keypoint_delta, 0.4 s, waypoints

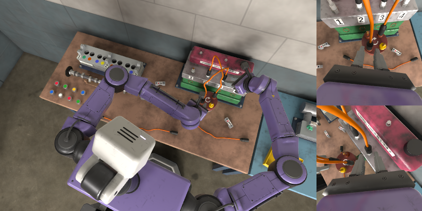R 299 967 464, -41 76 50, 75 -4 66, 29. L 157 1007 362, 34 75 57, 80 9 -60, 29. Base. Camera 1206, -5 94 33, 100 5 0

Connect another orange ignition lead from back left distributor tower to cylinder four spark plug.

R524467454551541455540532464 L477474471453537471483512491 B500500500
